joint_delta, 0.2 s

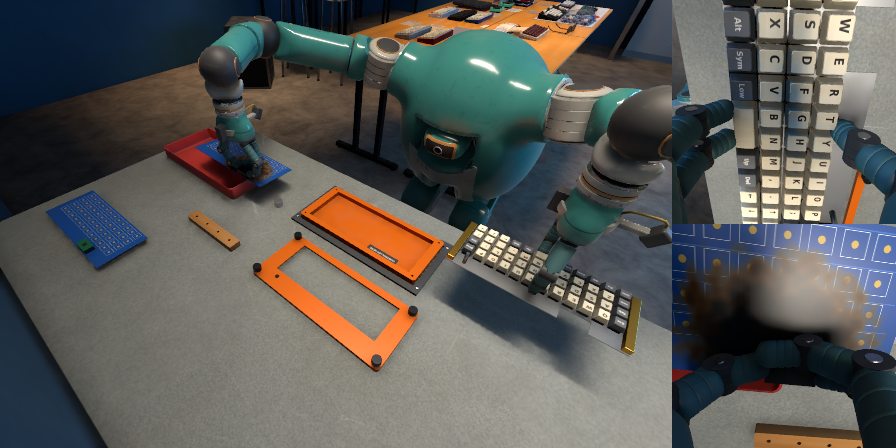R joints 113 84 -70 98 101 -94 -60, 535 -315 60, -2 1 -100, -19 98 1, 9, tips 0 -17 130, 12 -8 125, -12 26 132. L joints 125 96 -74 115 -69 98 49, 446 308 122, -3 0 -100, 100 0 -3, 66, tips 0 42 145, 12 -42 147, -12 -41 147. Torso joints 317. Base. Camera 887 257 501, -56 -46 -69, -64 76 1

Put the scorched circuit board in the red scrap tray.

R496534485452499500417491t500518488i500497498m500475488 L504500502499502504501485t500471493i500524496m500524496 T498 B500500500
